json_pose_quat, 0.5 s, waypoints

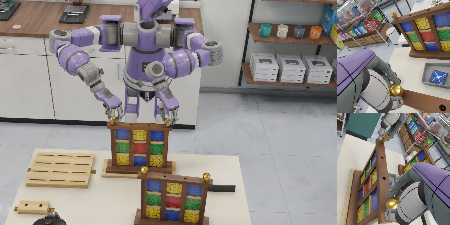R 555 -117 299, 0 0 -100, 47 88 0, 19, tips 15 30 124, 24 62 125, 7 66 124, -10 43 56. L 557 113 296, 0 1 -100, -73 -68 -1, 20, tips 15 -29 124, 24 -65 126, 6 -64 125, -11 -43 56. Base. Camera 2001 85 1367, -81 2 -58, -1 100 5
{"right": {"position": [0.555, -0.117, 0.299], "rotation": [0.000, 0.244, 0.970, -0.001], "gripper": 0.019, "thumb": [0.015, 0.030, 0.124], "index": [0.024, 0.062, 0.125], "middle": [0.007, 0.066, 0.124], "ring": [-0.010, 0.043, 0.056]}, "left": {"position": [0.557, 0.113, 0.296], "rotation": [0.003, -0.916, 0.400, -0.001], "gripper": 0.020, "thumb": [0.015, -0.029, 0.124], "index": [0.024, -0.065, 0.126], "middle": [0.006, -0.064, 0.125], "ring": [-0.011, -0.043, 0.056]}, "base": [0.000, 0.000, 0.000]}

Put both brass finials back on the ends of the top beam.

{"right": {"position": [0.555, -0.115, 0.299], "rotation": [0.003, 0.423, 0.906, -0.001], "gripper": 0.004, "thumb": [0.016, 0.051, 0.117], "index": [0.023, 0.056, 0.123], "middle": [0.006, 0.053, 0.119], "ring": [-0.010, 0.042, 0.056]}, "left": {"rotation": [0.002, -0.828, 0.560, -0.002], "gripper": 0.006, "thumb": [0.017, -0.049, 0.117], "index": [0.022, -0.052, 0.122], "middle": [0.006, -0.056, 0.122], "ring": [-0.010, -0.043, 0.056]}, "base": [0.001, 0.000, 0.000]}
